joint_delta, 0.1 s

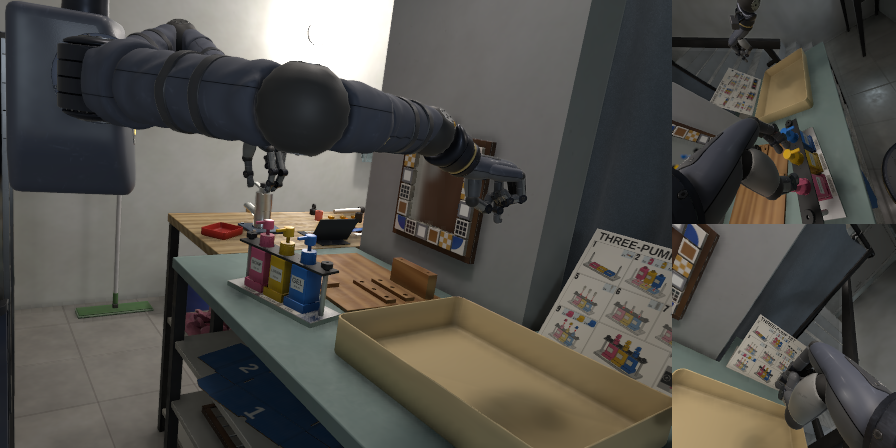R joints 90 62 -93 96 40 -41 59, 688 -331 297, 43 1 -90, 90 -1 43, 0, tips 21 44 80, 18 47 124, 6 44 75, -10 40 66, -22 39 60. L joints 122 48 -122 135 76 -38 37, 398 80 263, 3 1 -100, -55 84 -1, 38, tips 15 -20 124, 23 -73 125, 6 -73 125, -10 -40 66, -22 -40 59. Torso joints 793. Base. Camera 38 -1027 456, 43 87 -22, 90 -42 12

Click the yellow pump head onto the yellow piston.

R500500500500499499500500t500500500i500501501m500500500r500500500l500499500 L502501500501505499497499t500500500i500500500m500499500r500500500l500500500 B500500500
